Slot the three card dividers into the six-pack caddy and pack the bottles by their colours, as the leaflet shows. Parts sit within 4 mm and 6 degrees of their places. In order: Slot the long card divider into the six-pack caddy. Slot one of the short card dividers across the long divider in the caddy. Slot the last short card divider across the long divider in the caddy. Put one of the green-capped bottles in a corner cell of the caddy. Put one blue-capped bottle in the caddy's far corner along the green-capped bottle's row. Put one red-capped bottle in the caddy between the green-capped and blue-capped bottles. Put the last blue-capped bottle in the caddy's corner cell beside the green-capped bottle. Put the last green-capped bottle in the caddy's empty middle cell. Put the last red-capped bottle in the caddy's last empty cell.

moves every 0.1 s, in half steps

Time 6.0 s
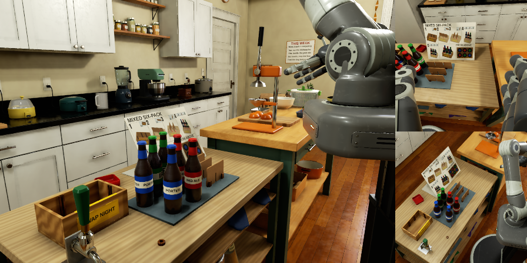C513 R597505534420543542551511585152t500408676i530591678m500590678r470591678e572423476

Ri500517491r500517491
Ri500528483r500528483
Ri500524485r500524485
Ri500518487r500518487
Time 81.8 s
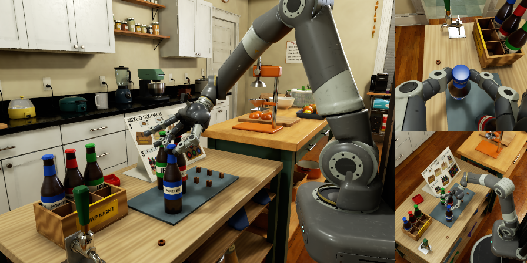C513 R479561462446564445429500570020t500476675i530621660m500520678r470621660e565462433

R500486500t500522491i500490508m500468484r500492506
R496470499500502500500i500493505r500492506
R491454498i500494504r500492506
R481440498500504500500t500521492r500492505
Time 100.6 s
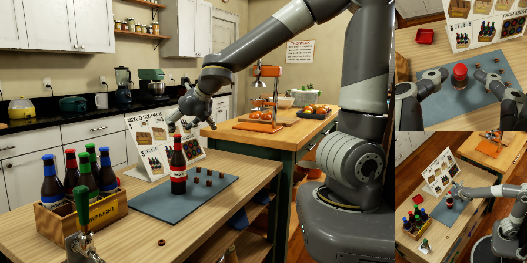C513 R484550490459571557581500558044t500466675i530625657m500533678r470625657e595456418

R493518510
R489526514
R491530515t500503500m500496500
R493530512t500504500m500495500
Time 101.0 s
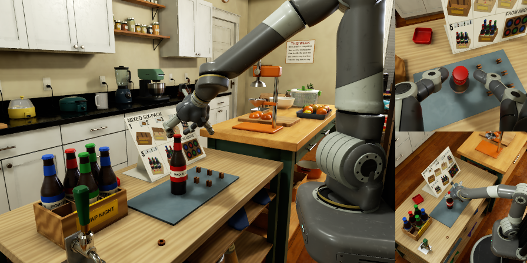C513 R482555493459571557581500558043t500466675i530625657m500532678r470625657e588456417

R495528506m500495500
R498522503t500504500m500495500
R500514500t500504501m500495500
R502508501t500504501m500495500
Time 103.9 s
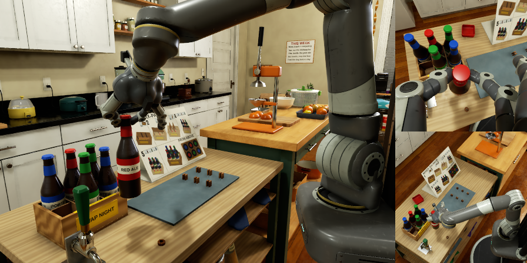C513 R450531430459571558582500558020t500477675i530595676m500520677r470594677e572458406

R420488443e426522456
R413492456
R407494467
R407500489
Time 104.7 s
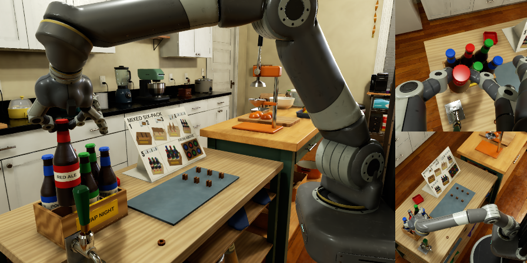C513 R413533422460571558582499558020t500477675i530595676m500520677r470594677e538473394

R475518526
R491514515
R498508509
hold
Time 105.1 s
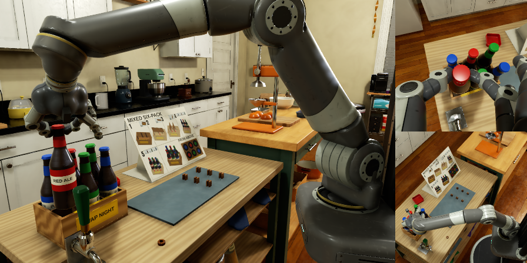C513 R409537426459571558582500558020t500477675i530595676m500520677r470594677e535475395

hold
hold
hold
hold
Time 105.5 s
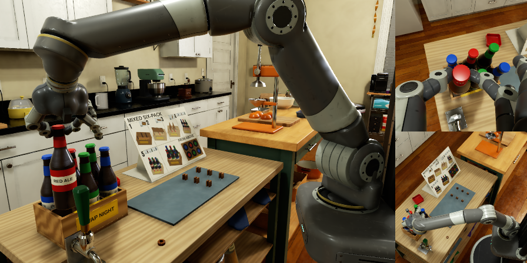C513 R409537426459571558581500558020t500477675i530595676m500520677r470594677e535475395

hold
hold
R500498500
R500502500
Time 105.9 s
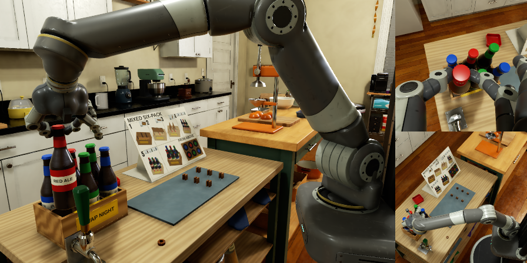C513 R409537426459571558581500558020t500477675i530595676m500520677r470594677e535475395

R501508498
R501510498
R501512498
R501516498
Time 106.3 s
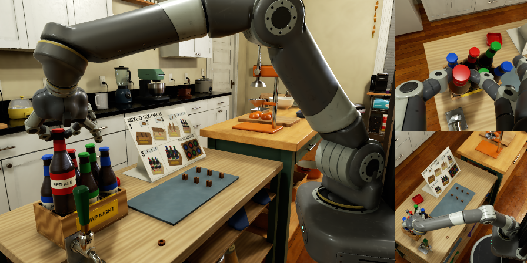C513 R409540426459571558581500558020t500477675i530595676m500520677r470594677e534476395

R500522500
R500526500
R503532500
R503538500
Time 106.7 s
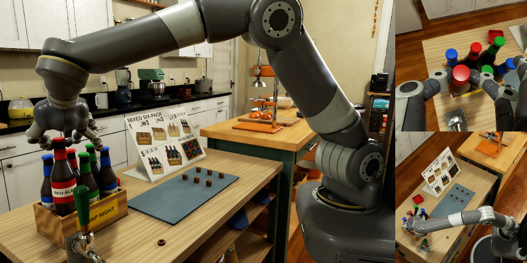C513 R409546426459571558581500558020t500477675i530595676m500520677r470594677e533477394

R501542498
R501542498
R503538500
R502528501
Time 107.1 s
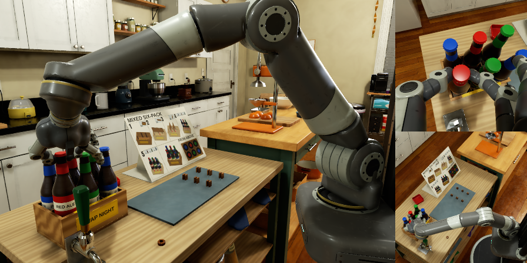C513 R409557426459571558581500558020t500477675i530595676m500520677r470594677e531478393

R502518501
R500514500t500515494m500475490
R501508498t500505498m500491497
R503502500t500499500m500501500
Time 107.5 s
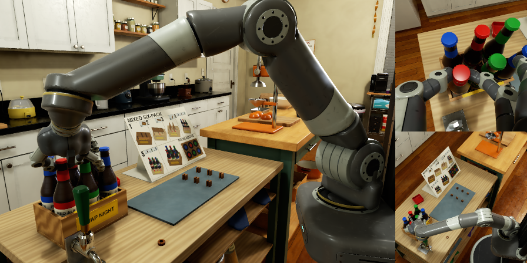C513 R408561426459571558581500558020t500477675i530595676m500520678r470594677e530479392

R503500500t500498500m500502500
Rt500497500m500503500
Rt500496500m500503500
Rt500492500i500514492m500508500r500515492
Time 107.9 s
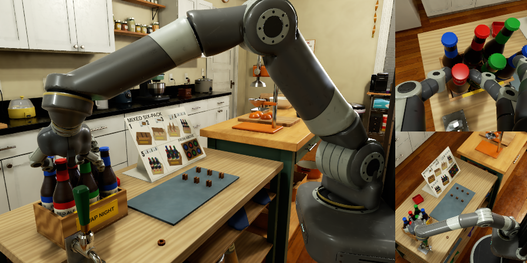C513 R409560426459571558581500558026t500473676i530595676m500523678r470594677e530479392

Rt500491500i500522487r500520489
Rt500495500i500523485r500524485
Ri500516489r500516489
R500502500t500501500i500510492m500501500r500511491
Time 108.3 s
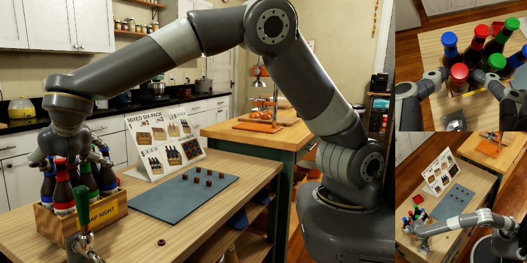C513 R409561426459571558581500558041t500466676i530618662m500530678r470618663e530479392

Rr500506495
Ri500502498
Ri500504497r500504496
Rr500502498
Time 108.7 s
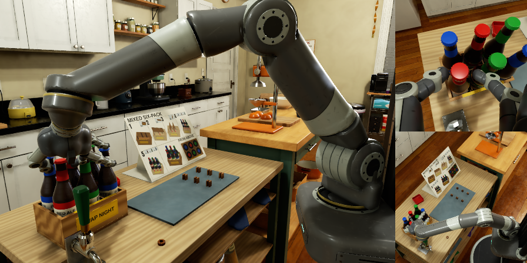C513 R409561426459571558581500558040t500467676i530622660m500531678r470623658e530479392

R502488497i500503497
R507470490r500503497
R515450481t500492500m500509500
R521434473t500483500m500517500
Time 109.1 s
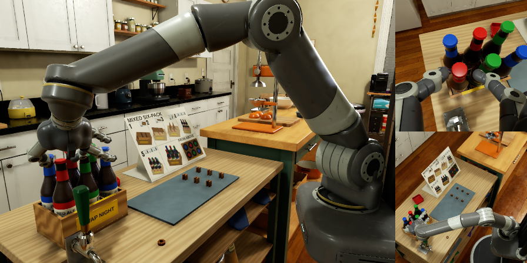C513 R410555424459571557581500558043t500466676i530625657m500532678r470622659e533477392

R525428464t500481500m500519500
R529426459m500513500
R531428456
R531430456
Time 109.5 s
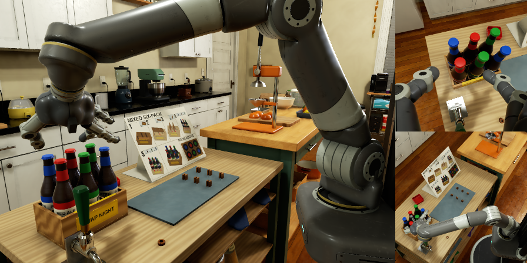C513 R417539415458571557581500558078t500449676i530625657m500550678r470622659e541472391

R526442462
R518456473
R511474486
R505490494
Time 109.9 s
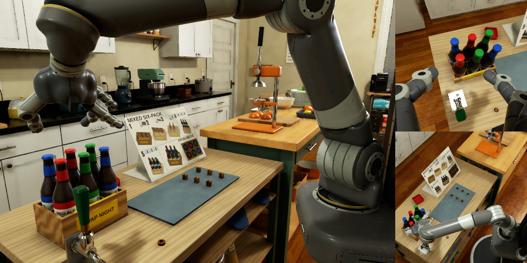C513 R421529409459571557581500558079t500448676i530625657m500550678r470622659e546470390

hold
hold
hold
hold
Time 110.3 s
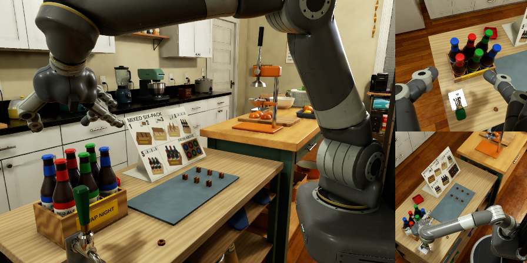C513 R421528408459571558581500558079t500448676i530625657m500550678r470622659e546470390

hold
hold
hold
hold
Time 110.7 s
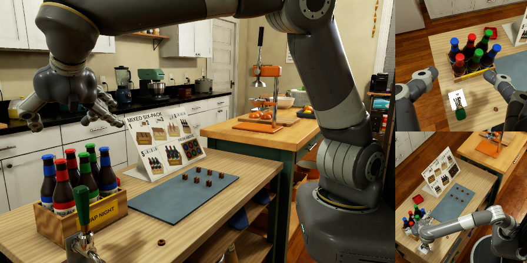C513 R421528409459571558581500558079t500448676i530625657m500550678r470622659e546470390

done
